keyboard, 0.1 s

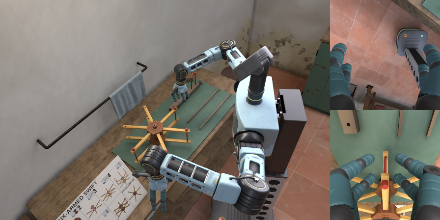R -38 1198 1195, -9 99 -9, 77 1 -64, 30, tips 18 -23 131, 19 23 131, -19 23 131, -19 -23 131. L -115 921 447, 0 100 0, 17 0 99, 112, tips 19 66 131, 19 -66 131, -19 -66 131, -19 66 131. Base. Camera 1404, -8 73 68, 99 11 0

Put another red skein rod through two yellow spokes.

R> x1
